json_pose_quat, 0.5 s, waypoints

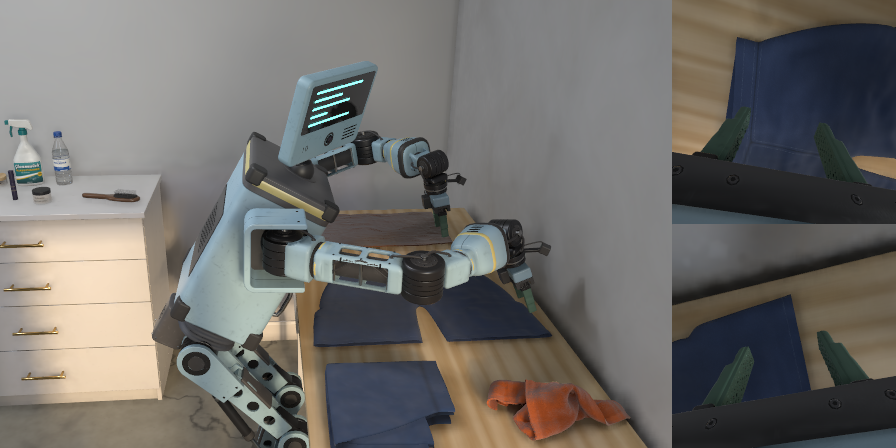R 701 -216 925, 38 -2 -92, -1 -100 2, 70. L 561 139 986, 20 0 -98, 0 -100 0, 70. Base. Camera 29 -1690 1772, 10 92 -38, 99 -11 1
{"right": {"position": [0.701, -0.216, 0.925], "rotation": [0.011, 0.981, -0.002, 0.195], "gripper": 0.070}, "left": {"position": [0.561, 0.139, 0.986], "rotation": [0.000, -0.995, 0.002, -0.101], "gripper": 0.070}, "base": [0.000, 0.000, 0.000]}

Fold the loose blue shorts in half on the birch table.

{"right": {"position": [0.730, -0.200, 0.870], "rotation": [0.011, 0.980, -0.002, 0.197], "gripper": 0.056}, "left": {"position": [0.619, 0.200, 0.871], "rotation": [0.002, -0.989, 0.002, -0.146], "gripper": 0.056}}
